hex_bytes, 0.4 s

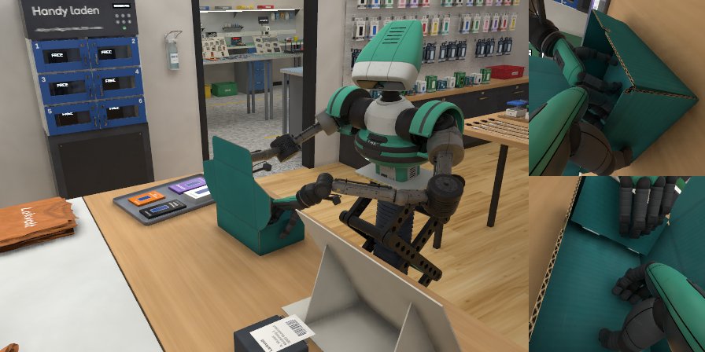R -61 689 1363, -1 100 -1, 25 -1 -97, 49, tips 15 15 124, 21 79 125, 4 79 125, -12 80 121, -27 82 109. L 29 653 1236, -44 86 -27, 57 4 -82, 38, tips 15 -22 124, 21 -75 125, 4 -76 125, -12 -73 122, -27 -75 109. Base. Camera 706, -1 35 94, 100 2 0

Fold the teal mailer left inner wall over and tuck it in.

80080080080080080087480080080080080F7FF80080080080080080080080080082F83784679A6A07FFD7A8047A97F37FF83C8018008317FF800823800801820800800800800
